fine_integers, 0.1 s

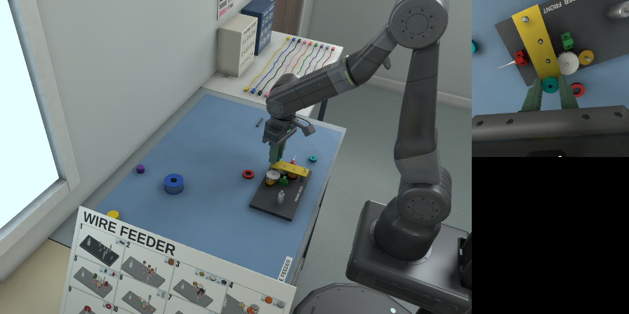R 455 -68 930, 0 1 -100, 25 97 1, 24. Base. Camera 253 843 1688, 26 -72 -64, -92 -39 7
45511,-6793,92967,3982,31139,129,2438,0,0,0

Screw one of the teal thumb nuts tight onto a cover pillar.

45609,-6770,92765,3982,31133,130,1494,5,-8,-5
